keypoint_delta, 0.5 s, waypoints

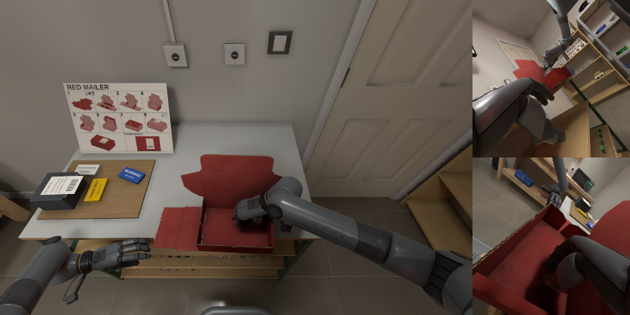R 38 697 290, 1 100 0, -100 1 6, 14, tips 17 31 123, 25 62 124, 6 63 125, -14 62 121. L -326 761 196, 68 70 20, -67 71 -20, 64, tips 16 -6 124, 27 -87 125, 6 -87 125, -16 -87 121. Base. Head 0 50. Camera 1516, 0 76 65, 100 0 0

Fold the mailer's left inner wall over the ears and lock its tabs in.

R502512500504500498495500498t499500500i500501501m500499500r500500500 L544476510503502490510494481t500500500i500500500m500500500r500500500 B500500500 E500500
